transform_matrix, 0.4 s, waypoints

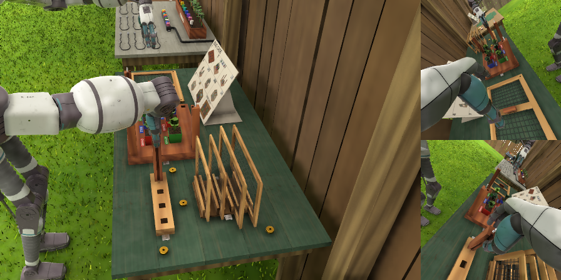R 617 -341 223, 0 1 -100, 1 100 1, 48, tips 22 24 153, 34 92 155, 9 92 155. L 641 455 276, 0 0 -100, -17 99 0, 119, tips 22 14 152, 30 -130 154, 6 -130 154. Base. Camera 569 -1377 939, 18 79 -58, 98 -20 3
right matrix: -1.000 0.011 -0.003 0.617 0.011 1.000 0.009 -0.341 0.003 0.009 -1.000 0.223; gripper: 0.048; thumb: 0.022 0.024 0.153; index: 0.034 0.092 0.155; middle: 0.009 0.092 0.155
left matrix: -0.986 -0.168 0.004 0.641 -0.168 0.986 0.001 0.455 -0.004 0.001 -1.000 0.276; gripper: 0.119; thumb: 0.022 0.014 0.152; index: 0.030 -0.130 0.154; middle: 0.006 -0.130 0.154
base: 0.000 0.000 0.000

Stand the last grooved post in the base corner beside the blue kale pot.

right matrix: -1.000 0.013 -0.005 0.618 0.013 1.000 0.013 -0.341 0.005 0.013 -1.000 0.217; gripper: 0.046; thumb: 0.022 0.026 0.153; index: 0.034 0.090 0.155; middle: 0.009 0.090 0.155
left matrix: -0.986 -0.168 0.004 0.641 -0.168 0.986 0.001 0.455 -0.004 0.000 -1.000 0.276
